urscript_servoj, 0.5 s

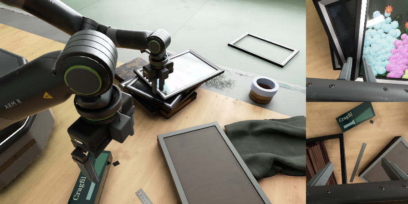R joints 63 -22 55 -4 -115 30, 594 76 292, 0 0 -100, 0 100 0, 110. L joints 18 39 78 38 -98 -30, 490 478 108, 0 0 -100, 46 89 0, 22. Torso joints 43. Camera 771 -75 647, -34 62 -70, 88 48 0
servoj([1.1001, -0.3755, 0.9605, -0.0638, -2.0024, 0.5220]) # right
rq_move(0) # right
servoj([0.3062, 0.6757, 1.3640, 0.6548, -1.7019, -0.5297]) # left
rq_move(205) # left
set_torso([0.043])

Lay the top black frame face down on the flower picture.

servoj([1.0991, -0.3756, 0.9618, -0.0640, -2.0028, 0.5217]) # right
servoj([0.2913, 0.6278, 1.4402, 0.6169, -1.7449, -0.4817]) # left
rq_move(255) # left
